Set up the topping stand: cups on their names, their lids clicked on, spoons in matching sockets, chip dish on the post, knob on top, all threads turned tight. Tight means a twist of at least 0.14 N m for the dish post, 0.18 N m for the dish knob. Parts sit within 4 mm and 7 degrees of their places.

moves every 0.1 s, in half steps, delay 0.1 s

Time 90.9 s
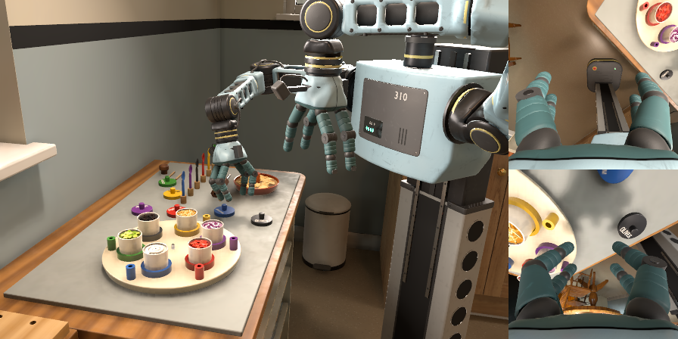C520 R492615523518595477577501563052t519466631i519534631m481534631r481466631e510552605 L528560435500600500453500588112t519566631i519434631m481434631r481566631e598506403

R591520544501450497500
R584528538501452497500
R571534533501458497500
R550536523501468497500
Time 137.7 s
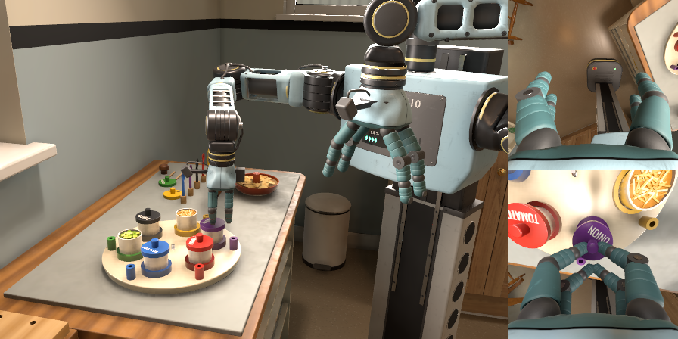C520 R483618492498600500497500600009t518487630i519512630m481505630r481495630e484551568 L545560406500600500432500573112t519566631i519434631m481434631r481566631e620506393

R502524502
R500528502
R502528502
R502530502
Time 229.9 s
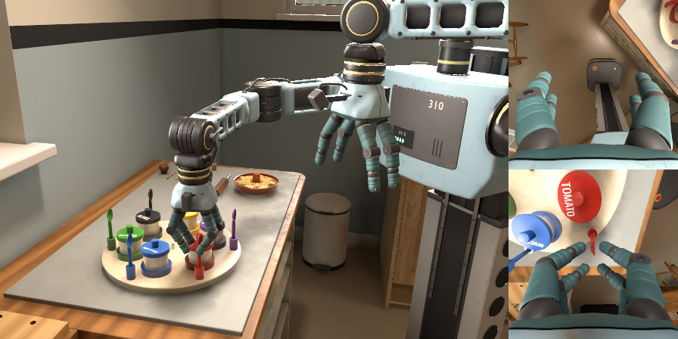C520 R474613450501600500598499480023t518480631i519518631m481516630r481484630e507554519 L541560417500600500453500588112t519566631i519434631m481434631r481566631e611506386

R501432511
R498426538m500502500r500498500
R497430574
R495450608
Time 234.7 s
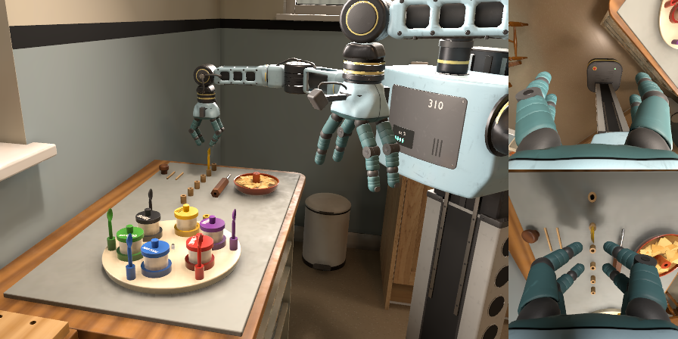C520 R461608620500600500598500480028t518478631i519522631m481522631r481478631e535550598 L541560417500600500453500588112t519566631i519434631m481434631r481566631e611506386

R503524501
R503538501t500504500i500495500
R503546501t500504500i500495500m500495500r500505500
R503542501t500504500i500495500m500495500r500505500
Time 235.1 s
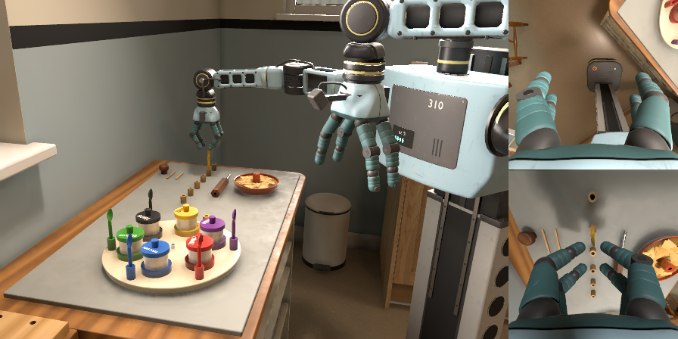C520 R461612620500600500598500480019t518482631i519517631m481517631r481483631e535551598 L541560417500600500453500588112t519566631i519434631m481434631r481566631e611506386

R503532501t500504500i500495500r500505500
Rt500504500i500495500m500495500r500505500
R504506498t500504500i500495500m500495500r500505500
Rt500504500i500495500r500505500
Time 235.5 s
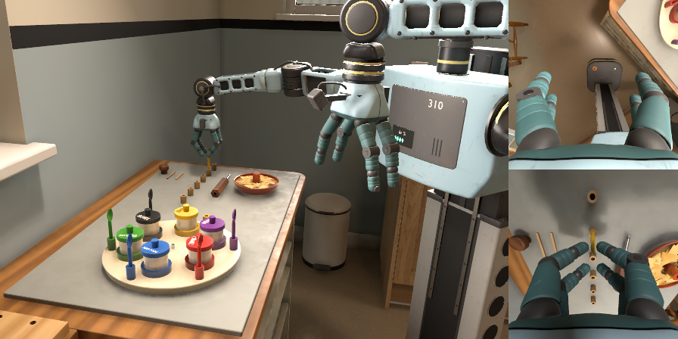C520 R461618620500600500598500480009t518487631i519512631m481512631r481488631e534552597 L541560417500600500453500588112t519566631i519434631m481434631r481566631e611506386

Rt500504500i500495500m500495500r500505500
Rt500504500i500495500m500495500r500505500
Rt500499500i500500499m500495500r500504500
Rt500503498i500495497m500497498r500504498
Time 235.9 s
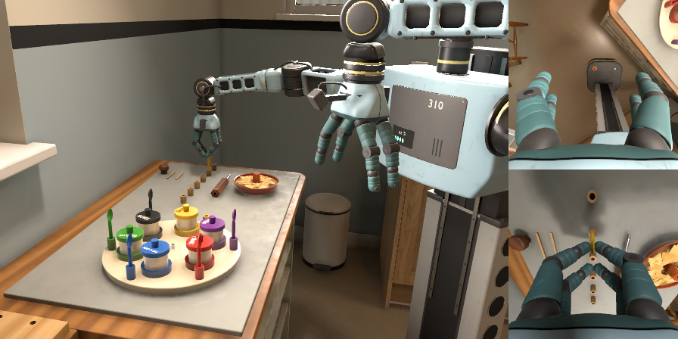C520 R461618620500600500598500480002t518490631i519508632m481507631r481493631e534552597 L541560417500600500453500588112t519566631i519434631m481434631r481566631e611506386

Rt500507497i500488494m500490495r500510495
Rt500512494i500481490m500484490r500517490
Rt500512494i500481490m500483490r500517490
R504492498
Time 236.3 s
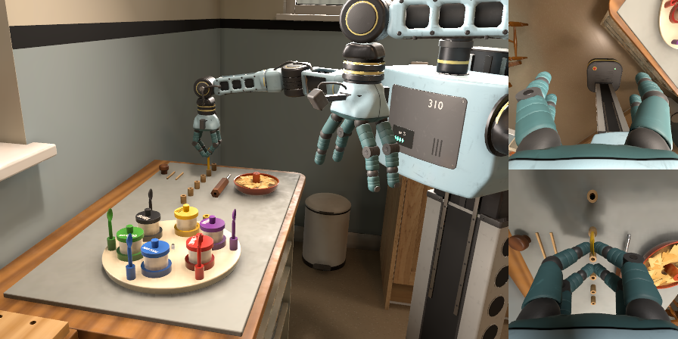C520 R461618620500600500598500480000t518491630i519507630m481506630r481495630e534552597 L541560417500600500453500588112t519566631i519434631m481434631r481566631e611506386

R504482498t500511495
R502462499
R502442499
R505428482
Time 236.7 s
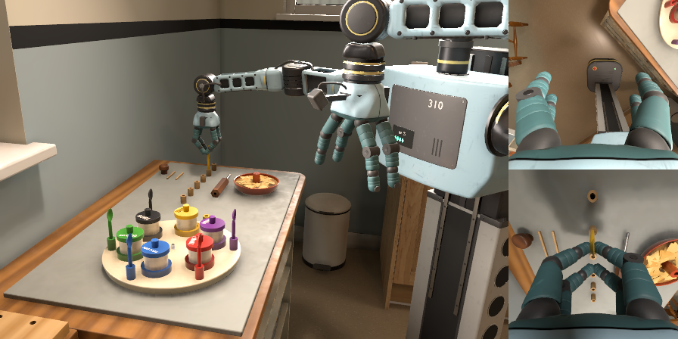C520 R461614620500600500598500480000t518491630i519507630m481506630r481495630e534551597 L541560417500600500453500588112t519566631i519434631m481434631r481566631e611506386

R509426452
R511438418
R512456389
R515474370
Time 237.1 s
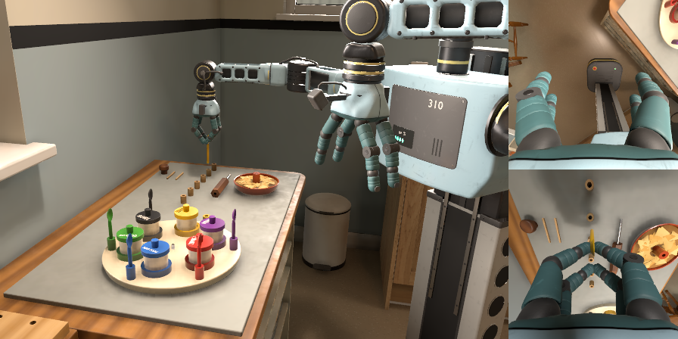C520 R462604612500600500598500480000t518491630i519507630m481506630r481495630e537550599 L541560417500600500453500588112t519566631i519434631m481434631r481566631e611506386

R516488358
R517496356
R516498354
R516498354
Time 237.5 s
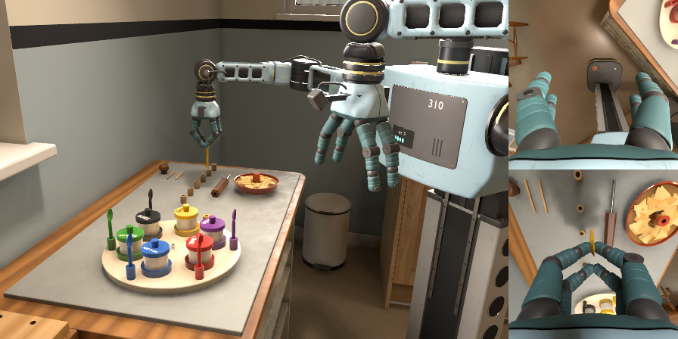C520 R464601590500600501598501480000t518491630i519507630m481506630r481495630e540549601 L541560417500600500453500588112t519566631i519434631m481434631r481566631e611506386

R516498354
R516500354
R516498354
R516500354
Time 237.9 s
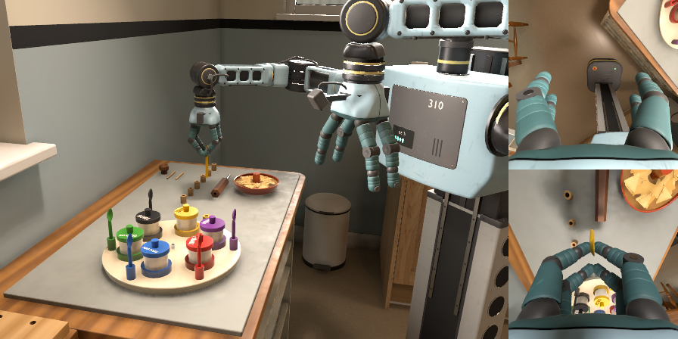C520 R466601566500600501598501480000t518491630i519507630m481506630r481495630e536549599 L541560417500600500453500588112t519566631i519434631m481434631r481566631e611506386

R516498354
R517498356e441506453 Le500500500
R517498356
R516498358
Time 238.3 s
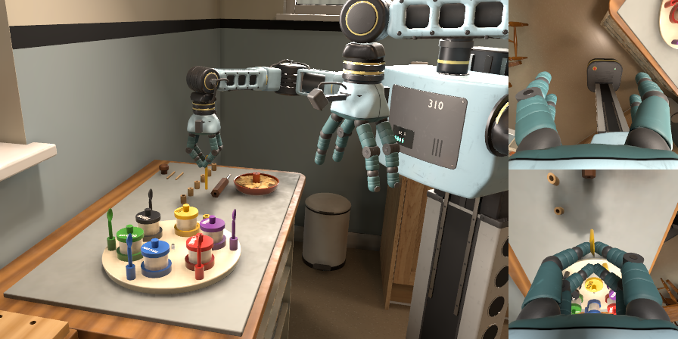C520 R468601543500600500598500480000t518491630i519507630m481506630r481495630e528551593 L541560417500600500453500588112t519566631i519434631m481434631r481566631e611506386

R516498363
R515500374
R513502390
R512508415
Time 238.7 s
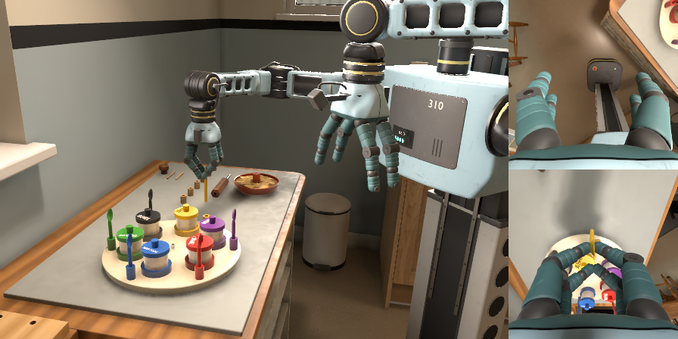C520 R470601521500600500598500480000t518491630i519507630m481506630r481495630e518552582 L541560417500600500453500588112t519566631i519434631m481434631r481566631e611506386

R509512443
R505512467
R504510485
hold
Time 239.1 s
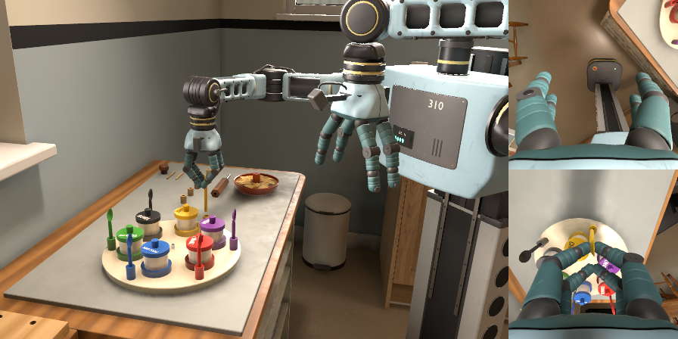C520 R471603511500600500598500480000t518491630i519507630m481506630r481495630e513553575 L541560417500600500453500588112t519566631i519434631m481434631r481566631e611506386

hold
R502500499
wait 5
R503498501
hold
hold
R504502500
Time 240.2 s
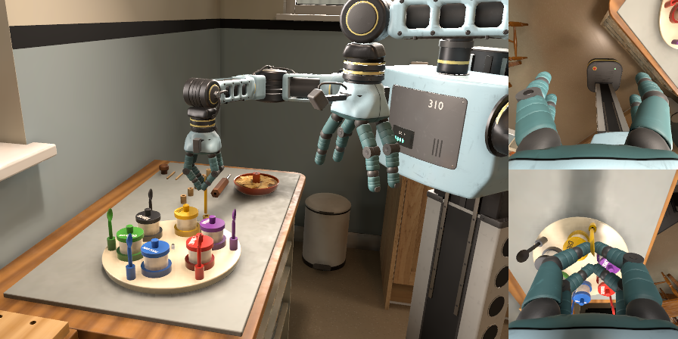C520 R471604511500600500598500480000t518491630i519507630m481506630r481495630e513553575 L541560417500600500453500588112t519566631i519434631m481434631r481566631e611506386

R506506499
R506512499
R504514500
R503516501
